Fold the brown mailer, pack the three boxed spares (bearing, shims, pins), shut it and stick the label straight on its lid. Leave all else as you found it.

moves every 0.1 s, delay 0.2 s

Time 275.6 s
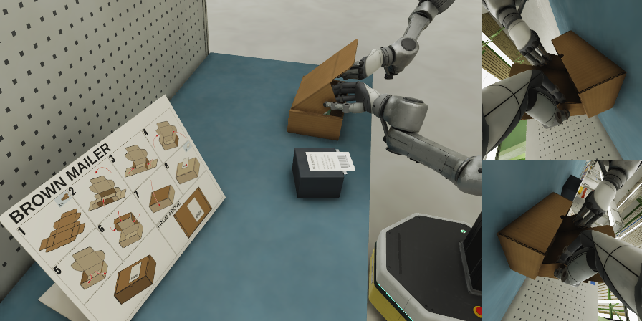C539 R579639542409521535463497407000t517540633i525553634m507555634r489555630e681599614 L564639491405520522478504402009t516464633i522440635m506437634r489436631e632613375

Rt499525489m499498499 Lt500501501
Rt499525489
Rt499525489 L504498499t500501500i501498500m500498500r500498500
Rt499525489 L507498498499500500500t500501500
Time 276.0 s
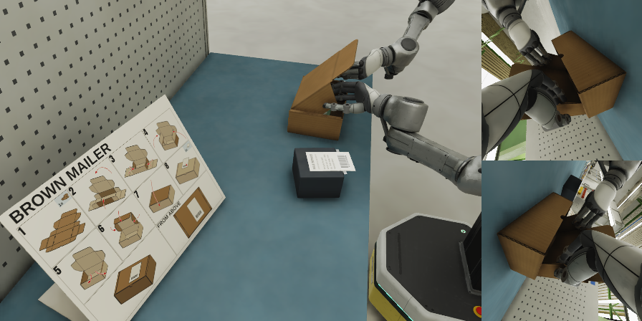C539 R579639542409521535463497407000t517540633i524553634m506555634r489555630e681599614 L564639491405520522478504402027t515472634i524428635m506429635r489428632e632613375

Rt499525489 L519496495
Rt499525489 L532492492500500499500
Rt498525489 L534488488501501497500i500501500
Rt498525489 L525486486503502493500t500499500i500499500r500501500e507488480
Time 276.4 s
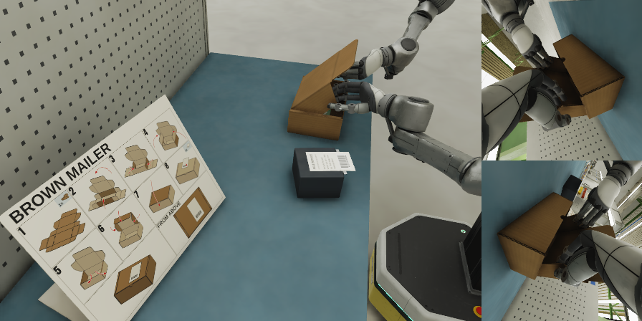C539 R579639542409521535463497407000t517540633i524553634m506555634r489555630e681599614 L569639490405521522478503402030t515472634i525426635m506427635r489426632e633612374

Rt498525489 L510486484505503489500
Rt498525489 L498485482506505486500t500494499i499501500m500501500r500502500
Rt498525489 L490483480506505484500t500498500i500501500
Rt498525489 L488483480507505483500i500499500m501500500r500502500
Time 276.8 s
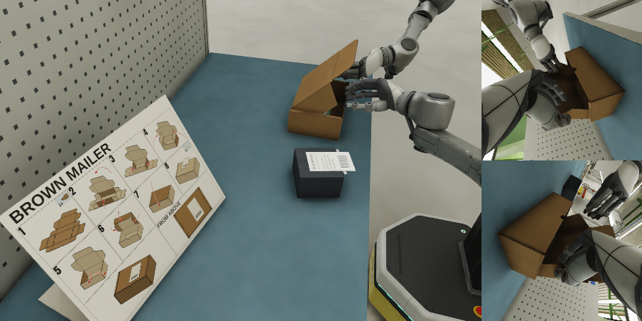C539 R579639542409521535463497407000t517540633i524553634m506555634r489555630e681599614 L577634484408531526476511404029t515472634i525425635m506427635r489427632e637607365

Rt498525490 L488484482507506482500t500494499i500502500m500502500
Rt498525490 L488485483507506482500t500499500i500501500r500502500
Rt497525490 L486485489507505482500t500499500i500504500m500503500
Rt497525489 L485488496507505482500i500503500m500503500r500502500
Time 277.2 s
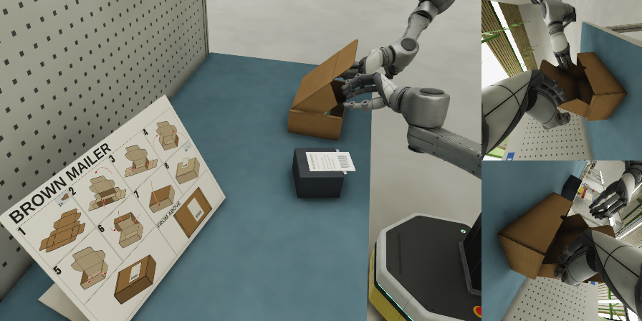C539 R579639542409521535463497407000t517540633i524553634m506555634r489555630e681599614 L573629477421549537473527408023t516467634i525427635m506428635r489429631e636597357

Rt497525489 L483489502507505483500t500500501i500503500
Rt497525489m500498500 L484490506507505483500t500499500i499500500m500501500r500502500
Rt497525489 L484490507507505482500t500501500i500499500r500501500
Rt497525489 L484491507507505482500t500498500i500502500m500502500r500502500
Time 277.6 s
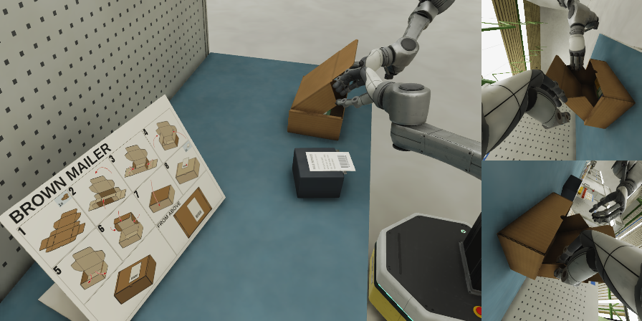C539 R579639542409521535463497407000t517540633i524553634m506555634r489555630e681599614 L567625476439562548475543413020t516468634i525430635m506431635r489431631e632592355

Rt497525489i496482490 L483491507507505482500t500498500i501503500m500503500
Rt497525489 L483491508507505483500t501497500i500504500r500502500
Rt496525489 L484491507507505483500i500504500m500502500r500502500
Rt496525489i496483491 L484491507507505482500t500495499i499502500r500502500
